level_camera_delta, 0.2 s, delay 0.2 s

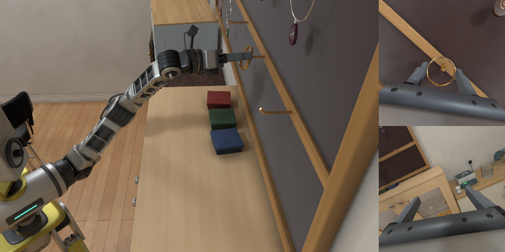R -540 675 240, 99 12 -7, -9 17 -98, 110. L 145 401 832, 98 1 21, 19 -47 -86, 67. Camera 724, -1 61 79, 100 1 0

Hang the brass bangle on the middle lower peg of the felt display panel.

R500500500 L513521502500499500496
